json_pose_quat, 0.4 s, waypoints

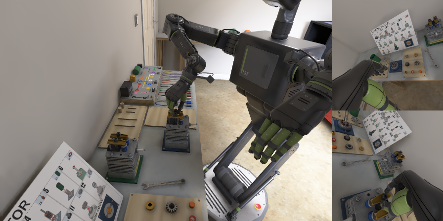R 439 -66 178, 2 -1 -100, 98 22 2, 9, tips 14 30 124, 16 64 126, 7 44 65, -10 42 57, -22 41 53. L 405 343 339, 0 0 -100, -100 0 0, 96, tips 15 12 123, 21 -106 124, 4 -106 125, -13 -107 122, -28 -104 102. Base. Camera 780 530 652, -36 -74 -56, -90 43 2
{"right": {"position": [0.439, -0.066, 0.178], "rotation": [0.010, 0.625, 0.780, 0.003], "gripper": 0.009, "thumb": [0.014, 0.030, 0.124], "index": [0.016, 0.064, 0.126], "middle": [0.007, 0.044, 0.065], "ring": [-0.010, 0.042, 0.057], "little": [-0.022, 0.041, 0.053]}, "left": {"position": [0.405, 0.343, 0.339], "rotation": [0.002, 0.707, -0.707, 0.000], "gripper": 0.096, "thumb": [0.015, 0.012, 0.123], "index": [0.021, -0.106, 0.124], "middle": [0.004, -0.106, 0.125], "ring": [-0.013, -0.107, 0.122], "little": [-0.028, -0.104, 0.102]}, "base": [0.000, 0.000, 0.000]}

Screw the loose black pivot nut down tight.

{"right": {"position": [0.440, -0.067, 0.181], "rotation": [0.007, 0.351, 0.936, 0.006], "gripper": 0.008, "thumb": [0.015, 0.029, 0.124], "index": [0.015, 0.065, 0.125], "middle": [0.007, 0.043, 0.070], "ring": [-0.010, 0.040, 0.065], "little": [-0.021, 0.040, 0.059]}, "left": {"position": [0.405, 0.344, 0.339]}}
